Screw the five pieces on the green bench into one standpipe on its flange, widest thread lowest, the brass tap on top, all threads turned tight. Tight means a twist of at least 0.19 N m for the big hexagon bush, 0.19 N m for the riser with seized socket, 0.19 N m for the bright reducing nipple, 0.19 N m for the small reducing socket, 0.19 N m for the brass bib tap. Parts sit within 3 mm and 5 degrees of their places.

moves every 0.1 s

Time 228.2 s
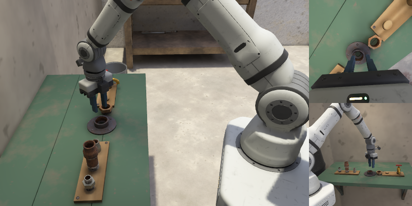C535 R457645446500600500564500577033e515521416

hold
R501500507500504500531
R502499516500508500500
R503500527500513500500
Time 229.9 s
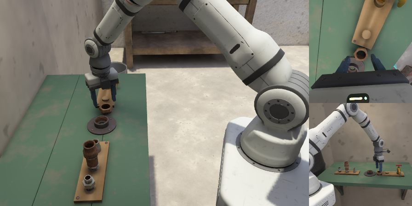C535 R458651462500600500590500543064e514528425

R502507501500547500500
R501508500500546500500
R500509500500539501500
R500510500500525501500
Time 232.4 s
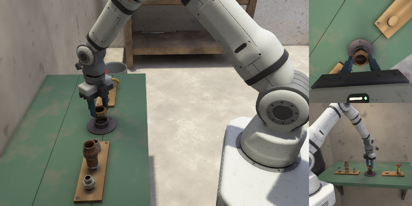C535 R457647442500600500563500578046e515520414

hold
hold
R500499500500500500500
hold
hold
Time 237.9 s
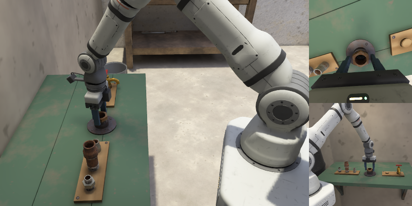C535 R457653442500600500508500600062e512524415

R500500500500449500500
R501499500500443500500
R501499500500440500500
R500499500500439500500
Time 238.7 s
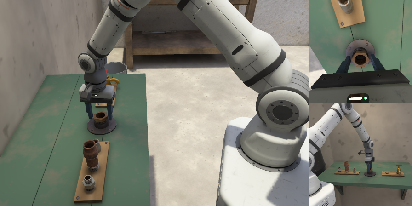C535 R457653442500600500400500499062e512524415

R500499500500439500500
R500500500500438500500
R500500500500438500500
R501500500500439499500
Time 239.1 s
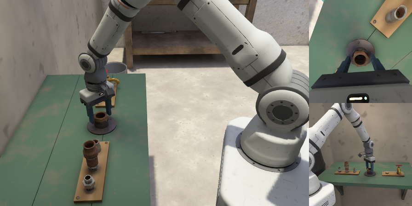C535 R457653442500600500436500423062e512524415

R500500500500439499500
R500500500500438500500
R500500500500438500500
R501499500500438500500
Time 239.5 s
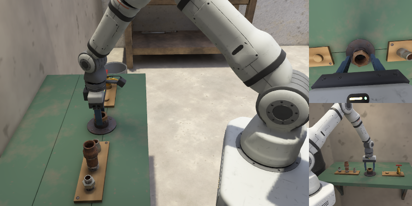C535 R457653442500600500516500401062e512524415

R500500500500438500500
R500500500500439500500
R500500500501439500500
R501499500501438500500
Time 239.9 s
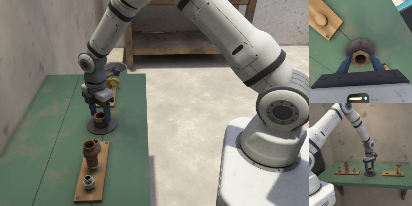C535 R457653442500600500586500448062e512524415

R501499500500438500500
R500500500500441500500
R500500500500452500500
R500500499500466500471
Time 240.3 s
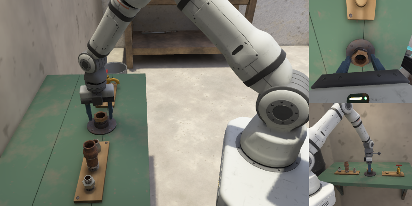C535 R457653442500600500598500520062e512524415

R500499500500482500500
R500500500500493500500
hold
hold
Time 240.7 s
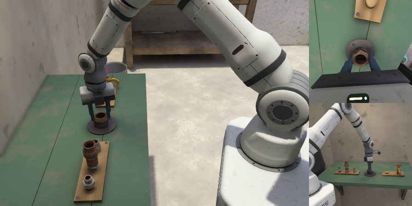C535 R457653442500600500595500531046e512524415

hold
hold
R500500500500517500500
R500500500500536500500
R500500500500550500500
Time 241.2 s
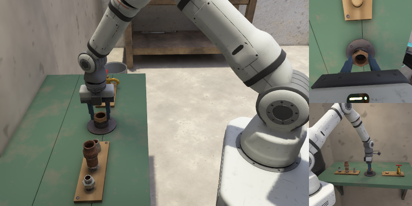C535 R457653442500600500600500499046e512524415

R500500500500557500500
R500500500500561500500
R500500500500562500500
R500500500500562501500
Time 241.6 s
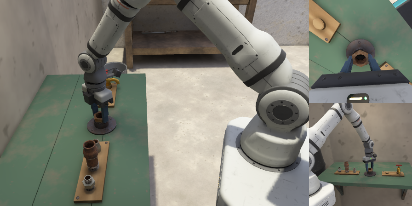C535 R457653442500600500566500425046e512524415

R500500500500561501500
R501500500500561501500
R501500500500562500500
R501500500500562500500
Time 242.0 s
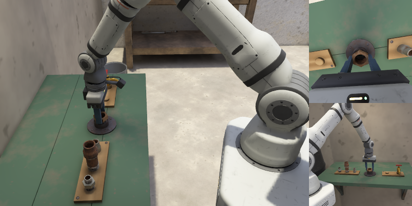C535 R457653442500600500486500401046e512524415

R501500500500562500500
R501500499500562500500
R501500499500562500500
R500500499500561500500
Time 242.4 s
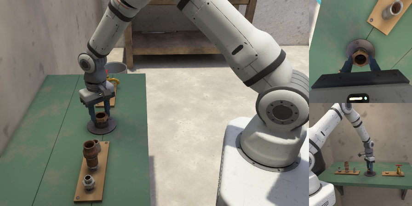C535 R457653442500600500415500447046e512524415

R500500499500561500500
R500500499500562501500
R500500499500562501500
R500500499500562500500
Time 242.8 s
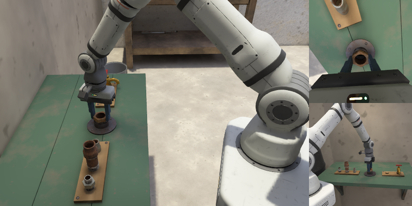C535 R457653442500600500404500530046e512524415

R500500499500562501500
R500500499500562501500
R500500499500561501500
R500500499500561501500
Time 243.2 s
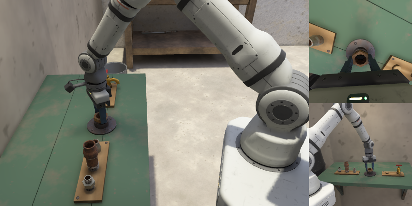C535 R457653442500600500460500592046e512524415

R500500499500560501500
R500500499500549500500
R500500500500535500516
R500500500500518500500
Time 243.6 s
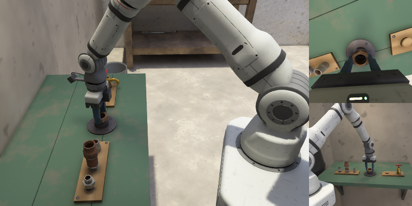C535 R457653442500600500521500598046e512524415

hold
hold
hold
hold
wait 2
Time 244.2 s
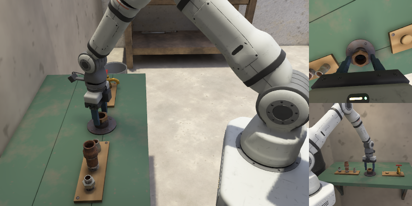C535 R457653442500600500522500597062e512524416

R500499500500483500500
R500499500500465500500
R500500500500450500500
R500500500500443500500
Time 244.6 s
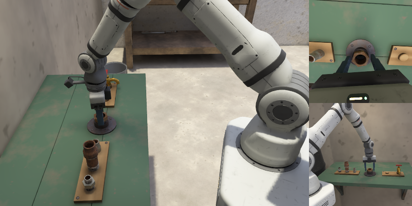C535 R457653442500600500472500596062e512524415

R500500500500439500500
R500500500500439500500
R500500499500439500500
R500500499500438500500
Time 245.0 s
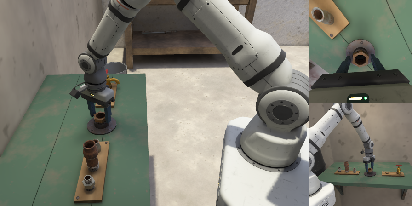C535 R457653442500600500409500541062e512524415

R500499500500438500500
R501499500500438500500
R501500500500438500500
R500500500500439500500
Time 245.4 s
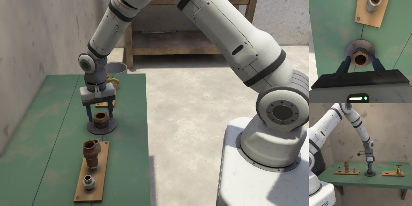C535 R457653442500600500410500457062e512524415

R500500501500439500500
R500500501500438500500
R500500500501438500500
R500499499501438500500
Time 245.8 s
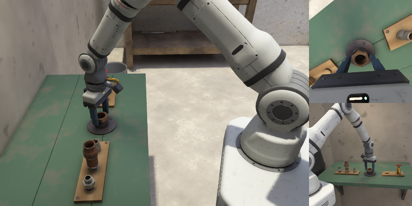C535 R457653442500600500474500403062e512524416

R500499499500439500500
R500500500500439500500
R500500501500438500500
R500500500501438500500
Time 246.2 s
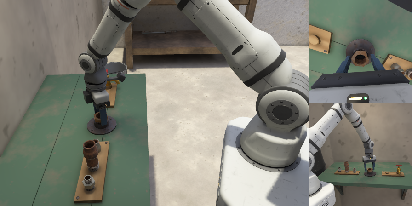C535 R457653442500600500557500418062e512524415

R500499500501438500500
R500500500501439500500
R500500500500439499500
R501500500500441499500
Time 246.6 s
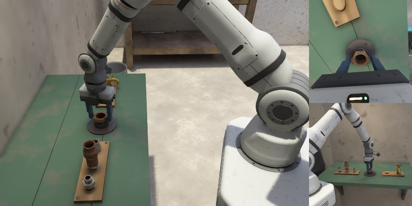C535 R457653442500600500599500489062e512524415

R500499500500451500500
R501500500500465500471
R500500500500482500500
R500500500500493500500
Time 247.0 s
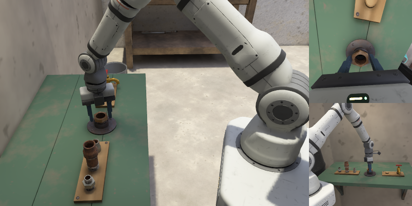C535 R457653442500600500595500531051e512524415

hold
hold
hold
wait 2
R500500500500518500500
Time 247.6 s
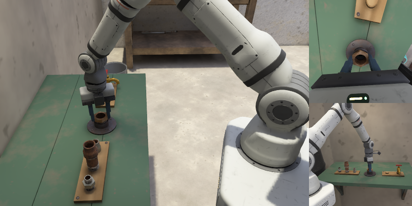C535 R457653442500600500595500530046e512524415

R500500500500536501500
R500500500500550501500
R500500500500557500500
R500500500500561501500
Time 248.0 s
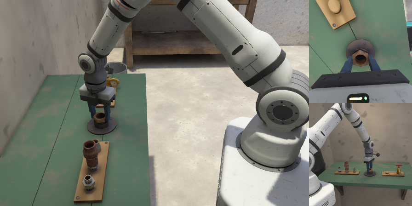C535 R457653442500600500592500460046e512524415

R500500500500562501500
R500500500500562501500
R500500500500562501500
R500500500500562501500
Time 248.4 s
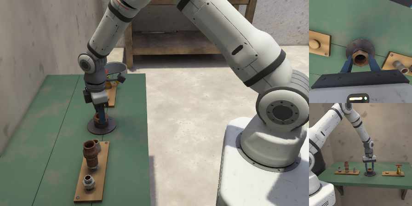C535 R457653442500600500529500404046e512524415

R500500500500562501500
R500500500500562501500
R500499500500561500500
R500499500500561500500
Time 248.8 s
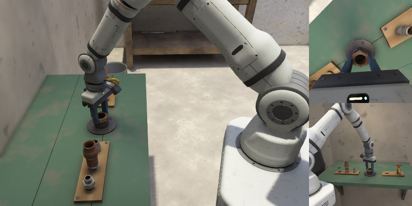C535 R457654442500600500446500416046e512524415

R500499499500562501500
R500499499500562501500
R500499499500562500500
R500499499500562500500
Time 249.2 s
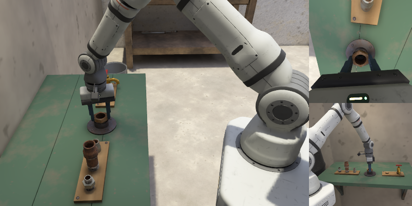C535 R457654442500600500401500487046e512524415

R500499499500562501500
R500499499500561501500
R500499499500561501500
R500499499500562501500
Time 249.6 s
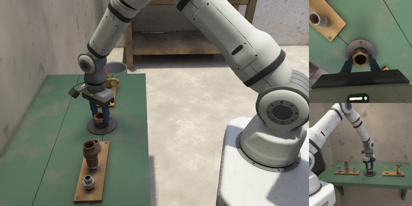C535 R457654442501600500425500567046e512524415

R500499499500562501500
R500499499500562501500
R500499499500560501500
R500499500500549501500
